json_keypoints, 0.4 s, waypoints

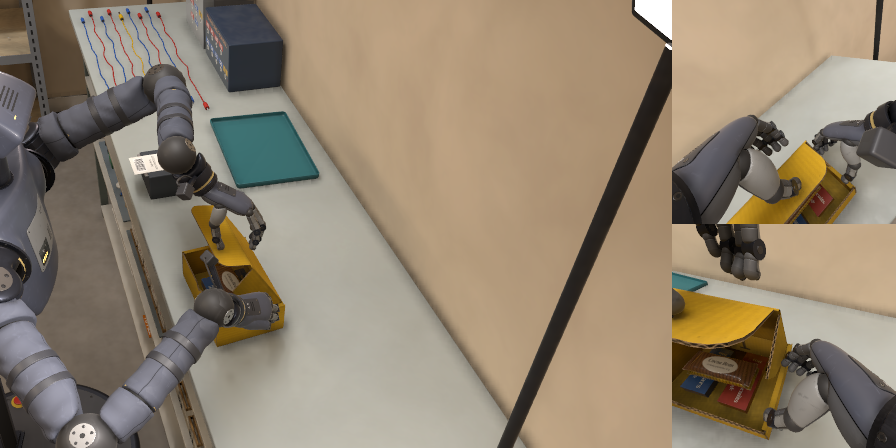R 531 -124 88, -17 49 -85, 96 28 -3, 64, tips 16 7 124, 20 87 125, 4 86 125, -12 87 122, -26 85 110. L 513 -65 233, 6 -17 -98, -100 2 -6, 48, tips 15 -16 124, 21 -79 125, 4 -79 125, -13 -79 122, -28 -82 109. Base. Camera 460 -1221 1260, 17 75 -64, 99 -13 10
{"right": {"points": [550.9, -182.8, 190.4, 490.3, -135.4, 89.1, 571.4, -112.0, 86.7], "thumb": [16.3, 6.8, 123.8], "index": [20.2, 86.8, 124.8], "middle": [3.9, 85.8, 124.9], "ring": [-12.4, 86.9, 122.1], "little": [-26.1, 85.1, 110.3]}, "left": {"points": [506.0, -45.1, 351.3, 478.8, -64.6, 231.1, 547.1, -65.9, 235.3], "thumb": [15.3, -15.7, 124.5], "index": [20.8, -79.4, 125.3], "middle": [4.1, -78.8, 125.4], "ring": [-12.6, -79.4, 121.6], "little": [-27.8, -81.7, 109.3]}, "base": [0.0, 0.0, 0.000]}

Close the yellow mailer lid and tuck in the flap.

{"right": {"points": [550.4, -181.8, 177.0, 491.3, -134.9, 75.1, 569.7, -112.3, 72.8], "thumb": [5.4, 9.9, 124.0], "index": [20.4, 85.8, 125.5], "middle": [3.9, 85.9, 124.9], "ring": [-12.3, 87.1, 122.1], "little": [-27.1, 89.2, 109.5]}, "left": {"points": [489.8, -53.2, 305.4, 456.0, -72.4, 184.9, 536.3, -73.9, 189.5], "thumb": [14.3, -7.2, 124.5], "index": [20.8, -83.4, 125.3], "middle": [4.1, -82.8, 125.4], "ring": [-12.6, -83.4, 121.6], "little": [-27.9, -85.6, 109.3]}}
